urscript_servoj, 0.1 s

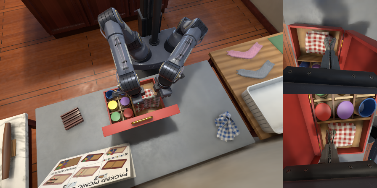R joints 4 21 2 74 -13 83 -91, 500 -290 1002, 3 14 -99, -100 0 -3, 3. L joints -39 61 16 37 -24 93 -42, 501 -173 1001, 2 -10 -99, 100 -1 2, 2. Torso joints 409. Base. Camera 758 -345 1730, -36 10 -93, 30 95 -2
servoj([0.0759, 0.3663, 0.0421, 1.2913, -0.2287, 1.4494, -1.5906]) # right
rq_move(248) # right
servoj([-0.6809, 1.0651, 0.2816, 0.6427, -0.4245, 1.6251, -0.7267]) # left
rq_move(249) # left
set_torso([0.409])
set_base([0.000, 0.000, 0.0000])

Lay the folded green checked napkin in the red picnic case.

servoj([0.0939, 0.3626, 0.0395, 1.3662, -0.2307, 1.3324, -1.5958]) # right
rq_move(253) # right
servoj([-0.6672, 1.0441, 0.2692, 0.7554, -0.4447, 1.5092, -0.7082]) # left
rq_move(255) # left
set_base([0.000, 0.000, 0.0002])
